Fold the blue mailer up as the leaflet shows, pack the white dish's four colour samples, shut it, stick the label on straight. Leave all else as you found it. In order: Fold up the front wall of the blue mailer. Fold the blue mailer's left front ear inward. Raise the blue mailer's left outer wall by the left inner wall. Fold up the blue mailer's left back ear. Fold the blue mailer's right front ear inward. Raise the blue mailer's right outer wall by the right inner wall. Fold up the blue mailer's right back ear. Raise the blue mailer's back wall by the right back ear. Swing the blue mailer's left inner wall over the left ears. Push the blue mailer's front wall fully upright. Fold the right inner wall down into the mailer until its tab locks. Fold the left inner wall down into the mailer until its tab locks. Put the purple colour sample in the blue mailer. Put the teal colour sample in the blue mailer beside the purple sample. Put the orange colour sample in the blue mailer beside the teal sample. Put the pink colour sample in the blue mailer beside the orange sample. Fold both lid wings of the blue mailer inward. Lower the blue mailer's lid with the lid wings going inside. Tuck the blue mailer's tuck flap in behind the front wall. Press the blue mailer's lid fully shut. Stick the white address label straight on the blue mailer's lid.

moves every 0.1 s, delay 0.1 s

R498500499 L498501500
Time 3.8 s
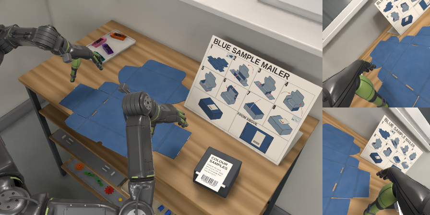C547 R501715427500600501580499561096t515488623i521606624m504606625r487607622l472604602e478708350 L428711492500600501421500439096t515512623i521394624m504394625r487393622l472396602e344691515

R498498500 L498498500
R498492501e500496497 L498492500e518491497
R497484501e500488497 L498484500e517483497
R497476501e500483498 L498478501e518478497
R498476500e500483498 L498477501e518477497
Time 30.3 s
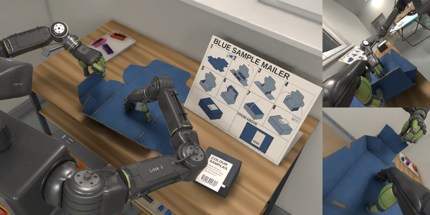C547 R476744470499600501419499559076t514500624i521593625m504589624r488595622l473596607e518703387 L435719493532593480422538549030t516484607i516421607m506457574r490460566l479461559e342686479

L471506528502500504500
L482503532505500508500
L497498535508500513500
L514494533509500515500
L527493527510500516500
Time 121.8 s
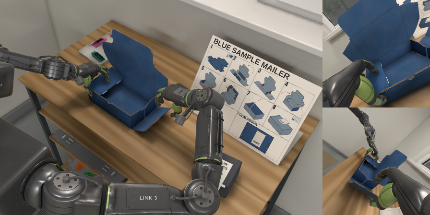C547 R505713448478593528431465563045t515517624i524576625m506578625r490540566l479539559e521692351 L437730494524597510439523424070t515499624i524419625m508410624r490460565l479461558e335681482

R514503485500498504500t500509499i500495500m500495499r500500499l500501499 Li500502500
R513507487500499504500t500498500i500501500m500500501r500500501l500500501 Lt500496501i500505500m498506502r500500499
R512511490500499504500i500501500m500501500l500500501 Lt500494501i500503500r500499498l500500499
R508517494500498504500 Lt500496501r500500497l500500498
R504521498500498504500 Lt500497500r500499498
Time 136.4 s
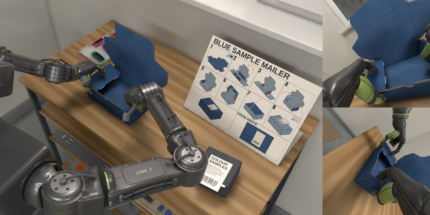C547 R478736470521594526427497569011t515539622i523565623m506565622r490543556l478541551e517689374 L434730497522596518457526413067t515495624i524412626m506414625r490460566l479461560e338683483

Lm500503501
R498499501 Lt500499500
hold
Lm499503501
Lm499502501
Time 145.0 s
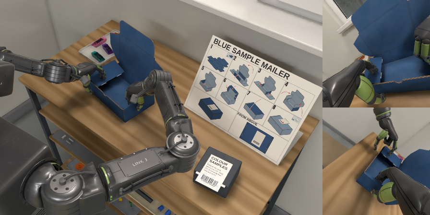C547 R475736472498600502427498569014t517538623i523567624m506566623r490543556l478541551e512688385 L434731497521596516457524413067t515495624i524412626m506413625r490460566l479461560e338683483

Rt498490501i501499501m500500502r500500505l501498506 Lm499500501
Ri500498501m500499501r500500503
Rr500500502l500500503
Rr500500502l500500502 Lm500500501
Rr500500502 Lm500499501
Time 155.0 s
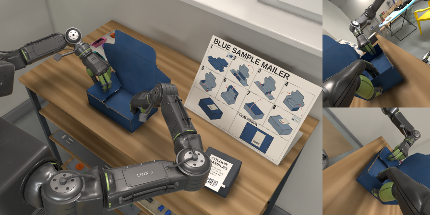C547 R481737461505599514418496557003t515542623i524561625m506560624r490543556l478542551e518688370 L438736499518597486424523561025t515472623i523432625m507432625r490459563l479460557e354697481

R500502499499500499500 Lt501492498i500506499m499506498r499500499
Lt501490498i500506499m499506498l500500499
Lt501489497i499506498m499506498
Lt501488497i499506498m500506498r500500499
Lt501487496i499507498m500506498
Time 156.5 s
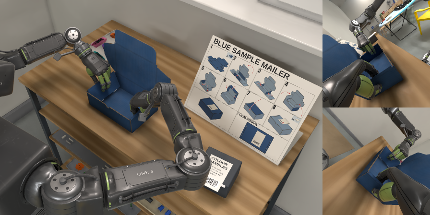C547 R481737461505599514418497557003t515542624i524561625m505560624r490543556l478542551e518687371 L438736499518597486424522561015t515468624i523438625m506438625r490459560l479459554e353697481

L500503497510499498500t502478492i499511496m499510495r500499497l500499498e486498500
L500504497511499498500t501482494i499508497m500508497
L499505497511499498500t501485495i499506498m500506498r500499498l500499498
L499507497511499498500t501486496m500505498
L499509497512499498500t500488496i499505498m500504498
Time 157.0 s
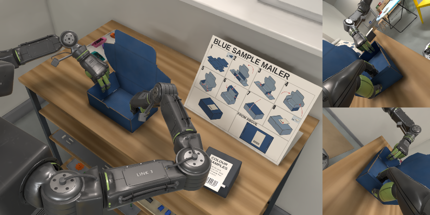C547 R481737461505599514418497557003t515542624i524561625m505560624r490543556l478542551e518688371 L438736499522598503423515563014t515468624i523439625m506439625r490457557l478458552e346696482

L499510498512499498500t500489497i499505499
L500512498511499498500i499504499m500503499
L499512498511498498500t500490497m500502499
L499511498509499499500
Lt501490498
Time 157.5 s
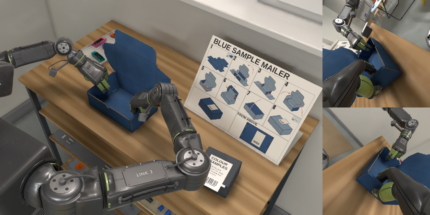C547 R481737461505599514418497557003t515542624i523561625m505560624r490543556l478542551e518688371 L438738498527593526422505562015t514469623i523438625m506439624r490457556l478458551e339697481

Lt502491498m500501500
hold
Li500504499
L499508500
L499509500
L500510500
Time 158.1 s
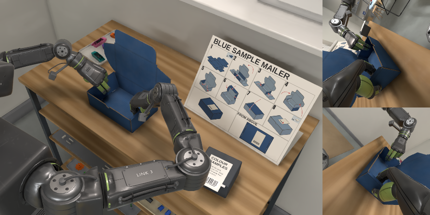C547 R481737461505599514418496557003t515542624i523561625m505560624r490543556l478542551e518688371 L438739498527592527422504563015t513469624i523438625m506439624r490457556l478458551e339697481

L500510500500500501500
hold
L499507499t503490497
L499507499
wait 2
L499502499t505479493i499510497m499506498r500500501l501500501
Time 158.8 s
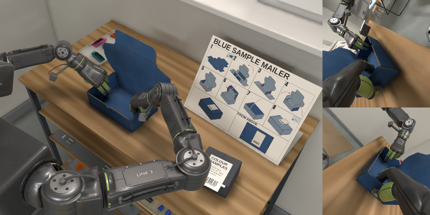C547 R481737461505599514418496557003t515542624i523561625m505560624r490543556l478542551e518688371 L438740498527592528422504562016t513469623i523438625m507439624r490457556l478458551e339697480

L499499499t507465485i498517494m499513495r500501501l501501501
L499498499t508459479i497521492m499517492
Li497520491r499500499
R500502499 Lt508460478i496521491m499517492l500499499
hold
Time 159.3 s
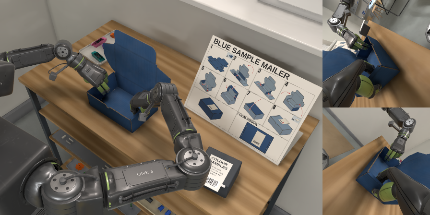C547 R481737461505599514418497557003t515542624i523560625m505560624r490543556l478542551e518688371 L438740499526593527422503563010t514466623i525440625m507441624r490457557l479459552e338697480

Lm497517491
hold
hold
hold
L502500500496500503500
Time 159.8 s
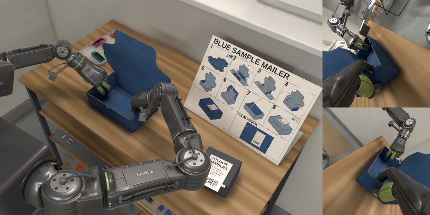C547 R482737461506599514418497557003t515542624i523560625m505560624r490543556l478542551e518687371 L437740498526593527422503563008t514465623i523442624m500443624r489457556l478458551e338697480

L502502501492500506500
L502503501491500507500
L502505501490500508500
L502507502487500510500
L502507502485500512500t507460477m504514493e530495502
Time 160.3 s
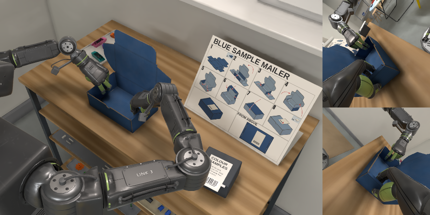C547 R482737461506599514418497557003t514542624i523560625m505560624r490543556l478542551e518688371 L438740498517597517422503563007t514466623i523443624m501444623r489457555l478458551e345696481

L502509502484499513500e535495502
L503510503483499513500e537497499
L502510502484499512500
L502511502486499511500
L502512502486499511500t508457477i498512494m503510494
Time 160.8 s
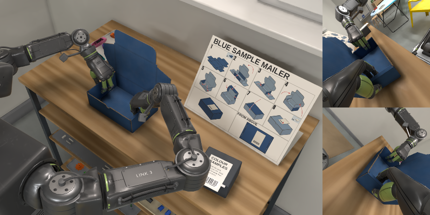C547 R481737461506599514418497558003t514542624i523561625m505560624r490543556l478542551e518688371 L438739498499600495423502564006t513469624i522448623m502448622r490457553l478458551e360692482

L502512502486498511500
L502511502485498511500
L502510502485498511500
L501510502485498510500
L501510502486497508500
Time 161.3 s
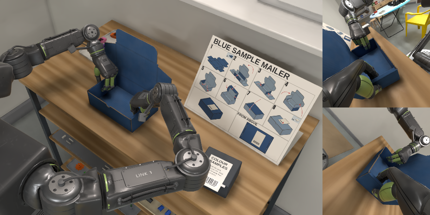C547 R482736461506599514418496558003t514542624i523561625m505560624r490543556l478542551e518688371 L439738498484597482424500564004t512471624i521452621m505452619r491457552l478458551e375690479

Rt501527487i497483493m500486493 L499510499487497507500t509454476e555495474
Le539499479
hold
hold
L495512495492496503500i500505497
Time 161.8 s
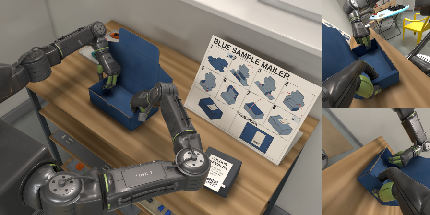C547 R481736461506599515418496558003t514542624i522561625m506560624r490543556l478542551e518687371 L441738499479595476424500565004t510472624i521454620m505453619r491457552l478458551e393685471

L495512496494496502500t509459481i500502499m500501499e479513509
L494511494496496499500t508464485i501500500m500499500
L492509493497496497500t508467487i500498501m500498501
L493506495497496497500t508471490i500498501m500497502
L494505495500497495500t507473491i500498501
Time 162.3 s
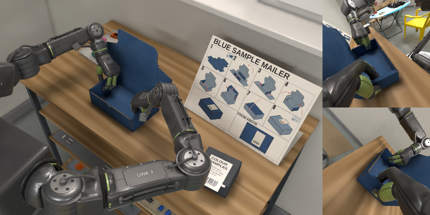C547 R482737461505599514418496558003t514541624i521561625m506559624r490543556l478542551e518688371 L441738499483596480424499565005t510472624i522452621m505451619r490457553l478458551e379689478

L494504496505497492500t506475491
L495502497508498490500t504477493r500500502
L496500498509498489500t501479493i500502499m500501499
L497499498506498491500t500482494m500502498
L499498498t499484495m500503498
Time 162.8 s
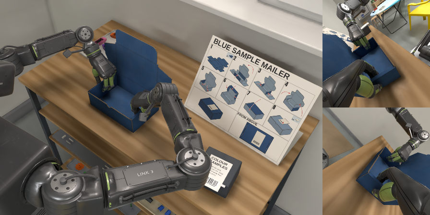C547 R482737461506599514418497558003t513541624i522560625m506559624r490543556l478542551e518687371 L439738499497600495423501563005t515467624i522447623m505447622r490456555l478458551e361692482

hold
Lt499483495i499506498m500506498
Lt499484495
Lt499493498i500502499m500502499
L500498498t500500499i500499500m500499500
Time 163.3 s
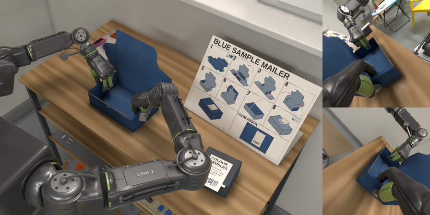C547 R482737461506599514418497558003t513541624i522560625m506559624r490543556l478542551e518687371 L439738499501600496422503562005t514467624i522448623m506448622r490457556l478458551e358693482

Lt500502500i500497500m500496500
Lt500503500i500495501m500495500
Lt501506499i501488501m500489501r500501502l500501501
Lt501506499i501486501m500486502r500502506l501502505
Lt501504500i501486502m500486503r500501504l500501503
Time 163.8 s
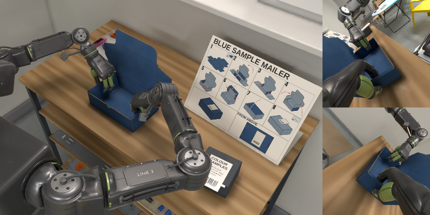C547 R482737461506599514418497558003t513541624i522560625m506559624r490543556l478542551e518687371 L439738499501600496422504562022t514474624i523438624m506438623r490458557l478459552e358693482

Lt500501500i501489501m500490502r500503504l501501505
Lt500499501i500493501m500494502r500502504l501501504
L500499499i500501500e502496501
Li500506500m500500501r500500503l500500502
Lm500502500r500500504
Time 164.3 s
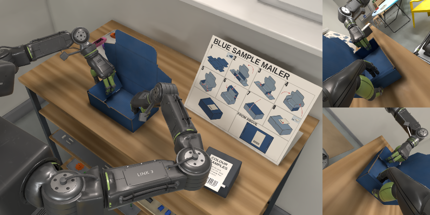C547 R482737461506599514418497558003t513541624i522560625m506559624r490543556l478542551e518687371 L440737499501600496422503562036t515476625i524426625m506424626r490461563l479461558e358692482

Li500505500m500505499l500500501
Li500502500m500503499r500499504
Lt500495499i499503500m500503499r500499501
L498500500t501491498i499503499m500503499r500499498l501500498
hold
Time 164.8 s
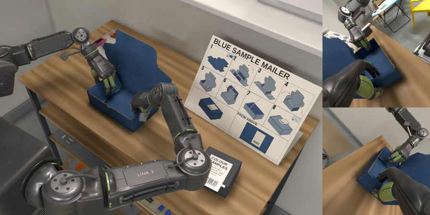C547 R482737461506599514418497558003t513541624i522560625m506559624r490543556l478542551e518687371 L440737499501600496422503562032t515475625i524429626m506428625r490460566l478461559e358692482

Li500504499m500503499r500500497l501500497
Lt500495499i500503500r500500497
Lt500495499i500502500l500500498
Lt500496499m500501500r500500497l500500498
L500499499t500497500i500501500m500499501l500499498
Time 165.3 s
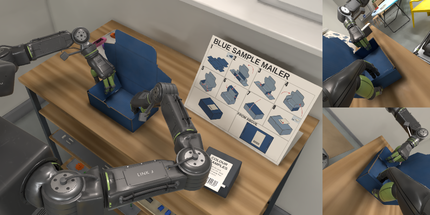C547 R482737461506599514418497557003t513541624i522560625m506559624r490543556l478542551e518687371 L439738499501600496422503562027t515473624i524431625m506430625r490459562l479461556e358692482

Lt500499500i500500499r500500499l500499500
L500499498501500499500t500498500i500501500r500500501l500500501
L498501497504500496500t501493498i500503499m500503499
L495502495508500493500t501489497i499505499m500504498r500499498l500500499
L494503493511500492500l501499498
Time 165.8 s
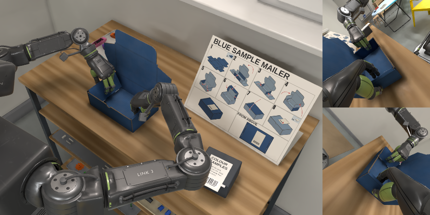C547 R482737461506599514418497557003t513541624i522560625m506559624r490543556l478542551e518687371 L439738499504600499422504562027t515473624i524431625m506430625r490459561l479460555e356692482

Rt503528486i499484493 L494504493511499491500t501491498i500504499m500503499
L495504493511499491500r500499497l500499498
L495504493511500491500l500500498
L495504492510500491500t502493499i500502500m500501500l500499498
L496504493509500492500r499499499
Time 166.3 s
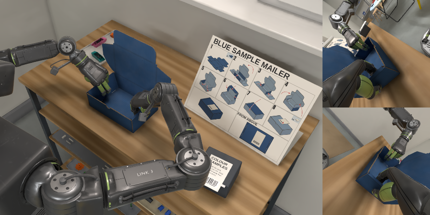C547 R482737461506599514418497557003t514541624i522560624m506559624r490543556l478542551e518687371 L437739497521595521422503562018t514468623i524435624m506435623r490458557l479459552e339696481

L497503495506500495500i499503500m500501500
L499502497t503492498m500502500
Li500503500
L500501498500500500500t503491498
Lm500501500
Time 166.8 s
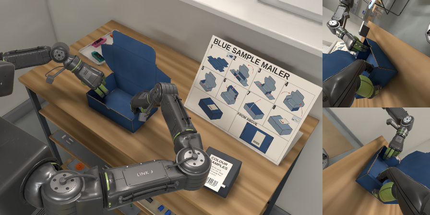C547 R482737461506599514418497557003t514541624i522560624m506559624r490543556l478542551e518688371 L436740496527592528422503562016t514468623i523437625m506437623r490457556l478458551e335697480

Lt503490498i500502499m500501500
Lt503486496i499505499m500503499
L500500499t505473489i498511496m500509496r500501501l500501501
L499499500t506469486i498513495m500511495
L499499499t506468485i498513495m499510496
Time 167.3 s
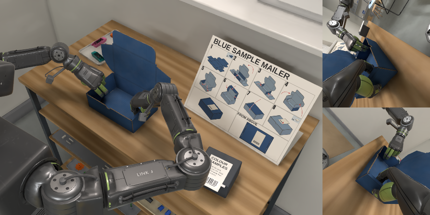C547 R482737461506599514418497557003t514541624i522559624m506559624r490543556l478542551e518688371 L435740496527592529422503562009t514465623i523440624m506441622r490457556l478459552e335697480

Lt506468485
Lt506467484i499512496m499509496
L500499499t506466483m500510496
Ri499485494 Lt506465482i499513495m500510495
Lt506465481i498513495m500511495
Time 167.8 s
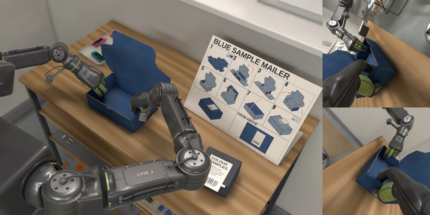C547 R482737461506599514418497557003t514541624i522559624m506559624r490543556l478542551e518687371 L435740496526592529422503562006t514464623i523442624m505443622r490457557l478459552e335696480

Lt506464481m499511494
Lt507464479i497514494m499512493r500500499
Rt503529486i498486495 Lt507463479l501499499
Lt507462478m500513493
hold
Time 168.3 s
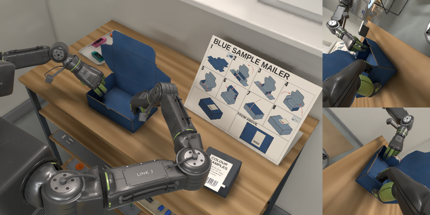C547 R482737461506599514418497558003t514541624i525559625m506559624r490543556l478542551e518687371 L435740496526592529422502562005t514463623i523442624m505443622r490456557l478458551e335696480

L501499499498500500500
L501500499495500502500
L502502500492500505500
L502504501490500507500
L502506501489500508500
L502507502487500510500e524497504
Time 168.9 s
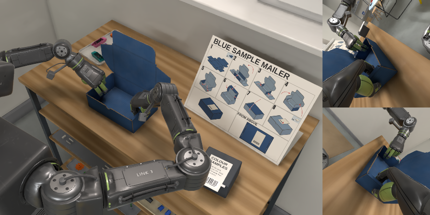C547 R482737461506599514418497558003t514541624i525559625m506559624r490543556l478542551e518688371 L435740496521595521422503562005t514463623i523443624m505444622r490456555l478458551e339696481

L502508503484500512500t508461477e530496504
L503508503482500513500i498514493
L503509503482499513500t508460477
L503510502483499512500
L503511502485499511500m501508495
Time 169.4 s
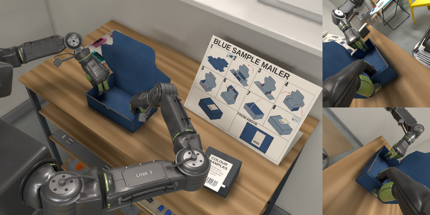C547 R482737461506599514418497558003t514541624i525560625m506559624r490543556l478542551e518688371 L436739495503600501423502563004t513466624i523447622m505447621r490457554l478458551e352693482

Rt504529486i496486494 L503511502486498511500t508458476i498510495
L503512502485498511500
L503512502484498511500
L503512502484498511500
Ri498485493 L502512502484498511500t509455475m499505497
